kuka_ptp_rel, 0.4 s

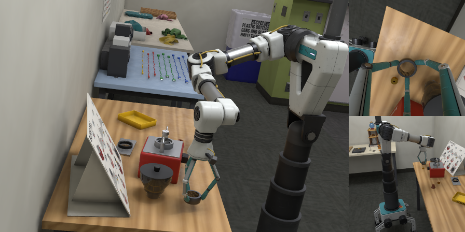R joints 72 1 -99 91 70 -82 113, 465 181 49, 0 0 -100, 95 -32 0, 51, tips 0 -31 198, 27 16 199, -28 17 199. Torso joints 405. Base. Camera 923 1397 772, -26 -91 -33, -96 23 14

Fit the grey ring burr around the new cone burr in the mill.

PTP_REL {A1 6.54, A2 9.41, A3 5.72, A4 10.89, A5 6.73, A6 -5.58, A7 -0.47}
GRIP(36.2)
SET_torso({t1 -1.0})
